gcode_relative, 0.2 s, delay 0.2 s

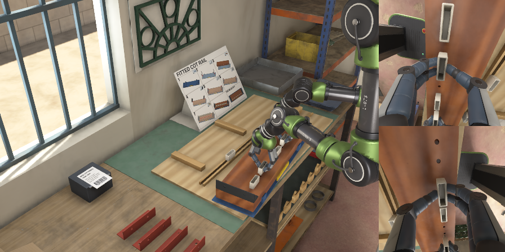R 403 -106 108, -11 -1 -99, -99 -12 11, 10, tips 0 -14 144, 12 14 146, -12 13 146. L 381 108 108, -5 -1 -100, 99 10 -5, 10, tips 0 14 144, 12 -14 147, -12 -14 146. Base. Camera -137 1187 1033, 53 -66 -54, -79 -62 -2

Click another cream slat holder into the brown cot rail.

T1 G91 G1 X0.7 Y-0.3 Z-5.1 A0.0 B0.0 C0.0 S0.0
T2 G91 G1 X-0.1 Y0.1 Z-5.4 A0.0 B0.0 C0.0 S0.0
